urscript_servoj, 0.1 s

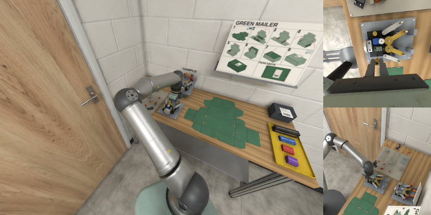R joints -30 57 -82 99 58 79 76, 525 -176 90, 0 0 -100, 65 -76 0, 13. Torso joints 479. Base. Head -21 44. Camera 9 121 627, 67 -26 -69, -36 -93 0
servoj([-0.5228, 0.9896, -1.4313, 1.7282, 1.0072, 1.3705, 1.3335])
rq_move(226)
set_torso([0.479])
set_base([0.000, 0.000, 0.0000])
set_head([-0.3647, 0.7665])

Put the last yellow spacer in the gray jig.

servoj([-0.5216, 0.9930, -1.4254, 1.7327, 1.0120, 1.3634, 1.3309])
rq_move(254)
set_head([-0.3621, 0.7653])
